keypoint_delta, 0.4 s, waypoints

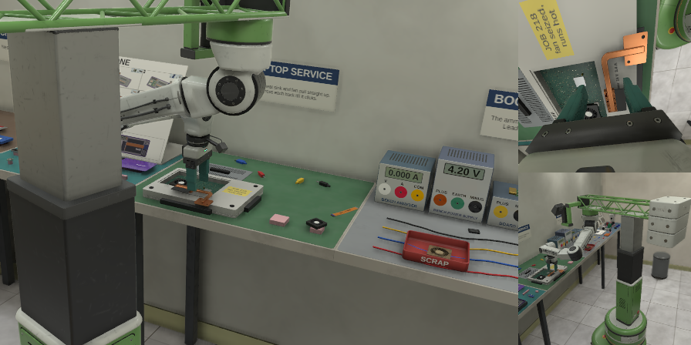R -146 634 1585, 2 100 4, -37 5 -93, 65. Base. Camera 696, 2 35 94, 100 -6 0

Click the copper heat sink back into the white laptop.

R505500491 B500500500
